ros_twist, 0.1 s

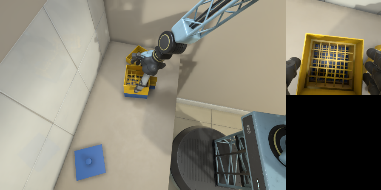R 645 -295 138, 44 0 -90, 11 -99 5, 138, tips 0 -82 176, 30 78 179, 0 79 177, -30 79 178. Camera 602 145 811, 0 -44 -90, -99 -13 6

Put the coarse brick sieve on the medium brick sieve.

twist: {linear: {x: 0.001, y: -0.002, z: 0.058}, angular: {x: 0.00, y: 0.00, z: 0.00}}
gripper: {position: 0.140}
thumb: {thumb_x: 0.000, thumb_y: -0.026, thumb_z: -0.005}
index: {index_x: 0.000, index_y: 0.027, index_z: -0.002}
middle: {middle_x: 0.000, middle_y: 0.040, middle_z: 0.000}
ring: {ring_x: 0.000, ring_y: 0.025, ring_z: 0.001}
